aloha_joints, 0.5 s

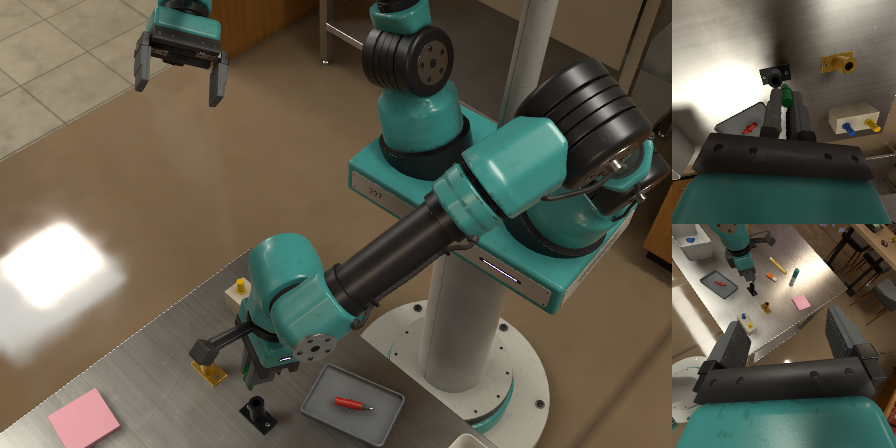R joints 5 -3 116 60 35 56, 494 -260 344, 69 61 -39, 73 -55 42, 94. L joints -13 42 92 153 -38 7, 652 25 107, 25 -11 -96, -40 -91 0, 10. Camera 1006 461 1043, -50 -43 -75, -65 76 1
[-0.231, 0.726, 1.605, 2.676, -0.669, 0.118, 0.11, 0.082, -0.058, 2.021, 1.052, 0.609, 0.978, 1.00]

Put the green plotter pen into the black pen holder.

[-0.217, 0.724, 1.611, 2.673, -0.661, 0.110, 0.00, 0.081, -0.058, 2.022, 1.051, 0.608, 0.979, 1.00]
